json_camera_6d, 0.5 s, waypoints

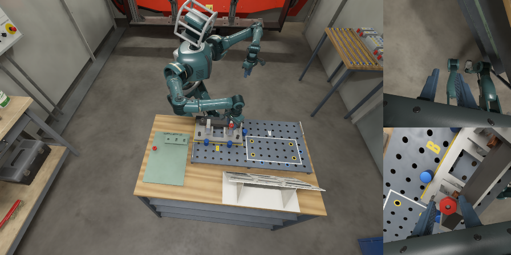R 245 -13 1121, 2 57 82, -62 -63 46, 42. L 407 -387 1341, 3 57 82, -76 54 -35, 30. Base. Camera 1915, -3 -57 -82
{"right": {"position": [0.245, -0.013, 1.121], "rotation": [-0.781, 0.522, -0.342, -0.624, -0.631, 0.461], "gripper": 0.042}, "left": {"position": [0.407, -0.387, 1.341], "rotation": [0.644, 0.615, -0.455, -0.764, 0.541, -0.351], "gripper": 0.030}, "base": [0.000, 0.000, 0.000]}

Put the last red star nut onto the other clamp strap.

{"right": {"position": [0.226, -0.026, 1.099], "rotation": [-0.734, 0.567, -0.375, -0.679, -0.591, 0.435], "gripper": 0.042}, "left": {"position": [0.408, -0.387, 1.341], "rotation": [0.644, 0.616, -0.454, -0.764, 0.540, -0.352], "gripper": 0.030}, "base": [0.000, 0.000, 0.000]}
